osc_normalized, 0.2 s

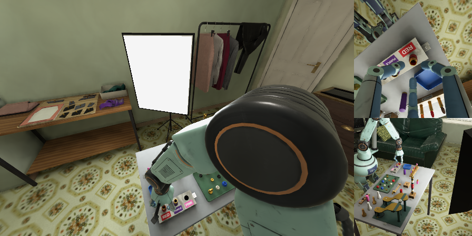R 279 207 73, 0 0 -100, 80 60 0, 41, tips 0 -29 147, 25 14 147, -25 14 147. Base. Camera 62 192 709, 79 -16 -59, -20 -98 0

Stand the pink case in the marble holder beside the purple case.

[0.203, -0.094, 0.061, 0.002, -0.001, -0.051, 0.43, 0.000, 0.000, 0.000, 0.000, 0.000, 0.000, 0.000, 0.000, 0.000, 0.000, 0.000, 0.000]
